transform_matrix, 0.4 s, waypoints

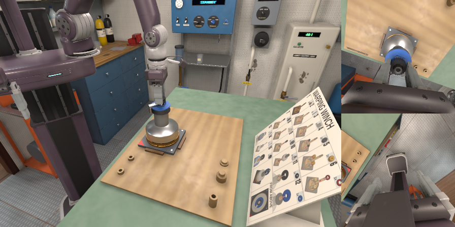R 343 -67 292, 0 0 -100, 0 -100 0, 94. L 327 391 212, 1 0 -100, 78 -63 0, 39. Base. Camera 910 112 548, -74 41 -53, 50 87 -3
right matrix: 1.000 0.000 -0.002 0.343 0.000 -1.000 -0.002 -0.067 -0.002 0.002 -1.000 0.292; gripper: 0.094
left matrix: 0.631 0.776 0.006 0.327 0.776 -0.631 0.003 0.391 0.006 0.003 -1.000 0.212; gripper: 0.039
base: 0.000 0.000 0.000

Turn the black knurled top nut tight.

right matrix: 1.000 0.000 -0.001 0.344 0.000 -1.000 -0.001 -0.067 -0.001 0.001 -1.000 0.292
left matrix: -0.200 0.980 0.002 0.328 0.980 0.200 0.006 0.391 0.005 0.003 -1.000 0.212; gripper: 0.051
